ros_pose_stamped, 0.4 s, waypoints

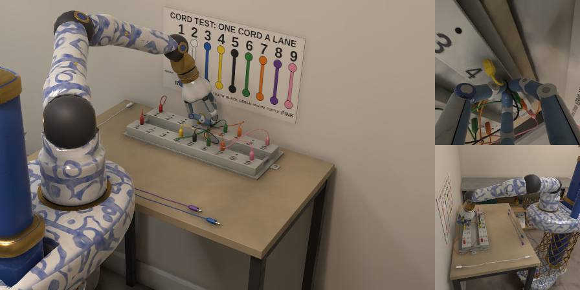R 660 -22 57, 21 -38 -90, 42 -79 44, 7, tips 0 -10 143, 10 5 144, -10 5 144. Base. Camera -867 -802 940, 78 39 -49, 47 -88 5
pose: {position: {x: 0.6600, y: -0.0220, z: 0.0572}, orientation: {x: 0.945, y: 0.237, z: 0.058, w: 0.217}}
gripper: {position: 0.0066}
thumb: {thumb_x: 0.0000, thumb_y: -0.0104, thumb_z: 0.1432}
index: {index_x: 0.0103, index_y: 0.0052, index_z: 0.1438}
middle: {middle_x: -0.0105, middle_y: 0.0055, middle_z: 0.1441}
base: {forward: 0.0000, left: 0.0000, turn_left: 0.000}

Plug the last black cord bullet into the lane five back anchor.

pose: {position: {x: 0.6594, y: -0.0231, z: 0.0450}, orientation: {x: 0.945, y: 0.237, z: 0.064, w: 0.217}}
gripper: {position: 0.0032}
thumb: {thumb_x: 0.0000, thumb_y: 0.0036, thumb_z: 0.1348}
index: {index_x: -0.0110, index_y: -0.0067, index_z: 0.1288}
middle: {middle_x: 0.0115, middle_y: -0.0068, middle_z: 0.1291}
base: {forward: -0.0001, left: -0.0002, turn_left: 0.000}
